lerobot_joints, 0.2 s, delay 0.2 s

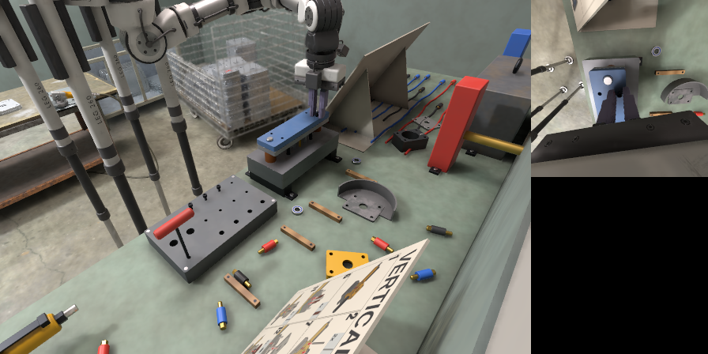R joints -61 104 91 104 77 86 -128, 728 74 993, 0 0 -100, 100 -7 0, 14. Torso joints 668. Base. Camera 966 -596 1343, -41 67 -62, 87 48 -5
{"j1.pos": -61.4, "j2.pos": 103.7, "j3.pos": 90.7, "j4.pos": 104.2, "j5.pos": 76.8, "j6.pos": 86.1, "j7.pos": -128.3, "grip.pos": 12, "t1.pos": 668.3, "forward.pos": 0.0, "left.pos": 0.0, "turn_left.pos": 0.0}

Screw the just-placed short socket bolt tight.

{"j1.pos": -61.4, "j2.pos": 102.7, "j3.pos": 89.9, "j4.pos": 104.2, "j5.pos": 77.7, "j6.pos": 87.1, "j7.pos": -112.2, "grip.pos": 0, "t1.pos": 668.3, "forward.pos": 0.0, "left.pos": 0.0, "turn_left.pos": 0.0}
